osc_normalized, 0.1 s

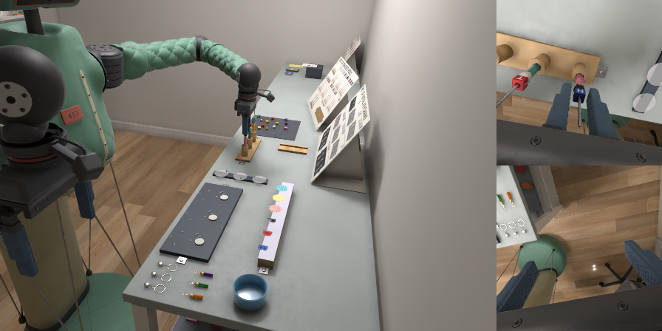R 508 -539 1191, 0 0 -100, 0 -100 0, 110. L 560 378 980, 0 0 -100, -1 -100 0, 21. Base. Camera 834 -859 1526, -18 86 -48, 97 23 4

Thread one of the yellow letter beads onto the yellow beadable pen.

[0.000, 0.000, 0.000, 0.000, 0.000, 0.000, -1.00, -0.001, 0.000, 0.054, 0.000, 0.000, 0.000, 0.50, 0.000, 0.000, 0.000]
